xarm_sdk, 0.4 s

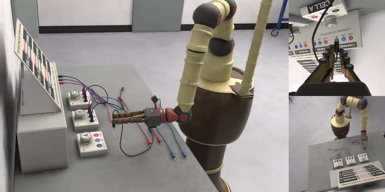R 624 251 975, 96 -23 -14, 25 96 14, 12. Base. Camera 922 1387 1736, -30 -83 -48, -95 30 8
arm.set_servo_cartesian([624.3, 250.9, 974.7, 135.3, 78.4, 121.0])
arm.set_gripper_position(74)
base.move(0.0, 0.0, 0.0)

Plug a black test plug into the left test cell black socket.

arm.set_servo_cartesian([661.6, 252.4, 942.4, 184.4, 84.6, 173.5])
arm.set_gripper_position(0)
